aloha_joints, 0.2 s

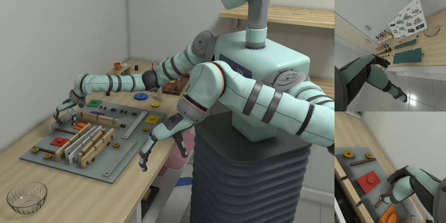R joints 35 40 -9 78 46 -89 65, 590 -415 81, 0 0 -100, 88 -48 0, 40, tips 12 13 105, 18 66 105, 4 66 105. L joints 70 88 -42 113 108 -93 74, 484 316 361, 0 0 -100, -100 0 0, 81, tips 13 10 103, 18 -89 104, 3 -90 105. Torso joints 294. Base. Camera 753 897 828, -37 -80 -48, -91 42 2
[1.228, 1.536, -0.728, 1.981, 1.888, -1.631, 1.285, 1.00, 0.013, 0.010, 0.103, 0.018, -0.089, 0.104, 0.003, -0.090, 0.105, 0.614, 0.694, -0.165, 1.358, 0.805, -1.555, 1.139, 0.50, 0.012, 0.013, 0.105, 0.018, 0.066, 0.105, 0.004, 0.066, 0.105, 0.294, 0.000, 0.000, 0.000]

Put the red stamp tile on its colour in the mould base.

[1.228, 1.537, -0.727, 1.983, 1.889, -1.631, 1.285, 1.00, 0.013, 0.010, 0.103, 0.018, -0.089, 0.104, 0.003, -0.090, 0.105, 0.715, 0.648, -0.211, 1.222, 0.772, -1.489, 1.085, 0.49, 0.013, 0.013, 0.105, 0.017, 0.066, 0.105, 0.004, 0.066, 0.105, 0.294, 0.000, 0.000, 0.000]
